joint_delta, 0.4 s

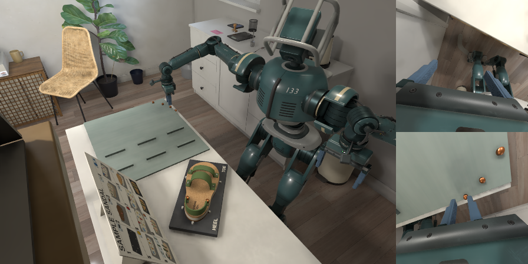R joints 76 110 -93 95 94 -73 4, 235 -626 58, 0 0 -100, -35 -94 0, 26. L joints 104 91 -72 135 114 -112 49, 258 343 252, 0 0 -100, 0 -100 0, 110. Torso joints 355. Base. Camera 939 472 876, -50 -59 -63, -75 66 -2

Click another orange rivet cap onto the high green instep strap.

R495498487487501516490500 B500500500
